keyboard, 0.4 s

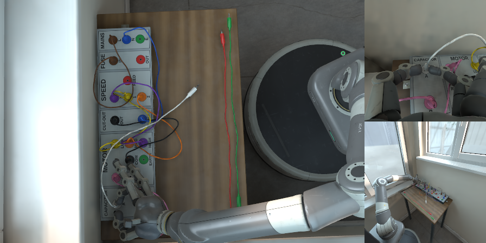R -198 1304 -87, -78 61 16, 11 -12 99, 13, tips 0 -19 157, 30 124 157, 0 17 160, -30 115 164. Base. Camera 1373, -1 99 12, 100 1 0

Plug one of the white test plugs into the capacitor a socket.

> a6 r4 w1 i1 q3 l7 x1 ring 0 5 -6
